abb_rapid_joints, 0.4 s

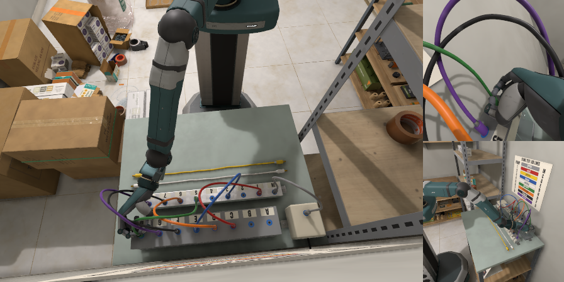R joints 19 81 61 -38 79, 844 -236 125, 90 31 -29, 33 -95 1, 0, tips 19 37 106, 19 56 107, 7 44 67. Torso joints 707. Base. Camera 884 -10 827, -44 -3 -90, -1 100 -3
MoveAbsJ [19.3,80.9,60.9,-38.4,79.2], vmax, fine, tool0;
g_MoveTo 0.0;
Set_thumb [18.9,36.6,105.8];
Set_index [19.4,55.6,107.5];
Set_middle [6.6,43.6,67.3];
Set_torso [707.1];
Set_base [0.0,0.0,0.0];

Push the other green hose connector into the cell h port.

MoveAbsJ [19.2,80.5,61.5,-38.5,79.3], vmax, fine, tool0;
g_MoveTo 8.3;
Set_thumb [17.7,30.5,106.5];
Set_index [17.4,63.6,107.5];
Set_middle [6.6,43.4,74.6];
